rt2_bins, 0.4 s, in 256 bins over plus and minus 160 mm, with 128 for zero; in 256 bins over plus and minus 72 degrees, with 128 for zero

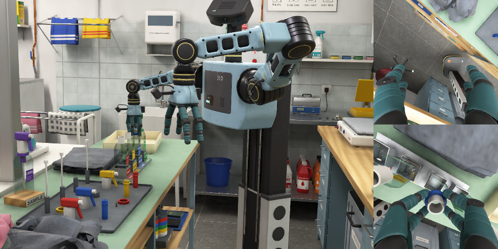R 194 -662 179, -1 -1 -100, -9 -100 1, 25, tips 18 -21 131, 19 21 130, -19 20 130, -19 -20 131. L 428 367 362, 0 0 -100, 0 -100 0, 112, tips 19 66 131, 19 -66 131, -19 -66 131, -19 66 131. Base. Camera 979 1504 599, -44 -88 -16, -90 44 2

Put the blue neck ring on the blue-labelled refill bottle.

0 128 129 133 128 128 128 202 128 125 129 128 132 129 128 133 129 128 124 129 128 128 128 128 128 128 0 128 128 128 128 128 128 128 128 128 128 128 128 128 128 128
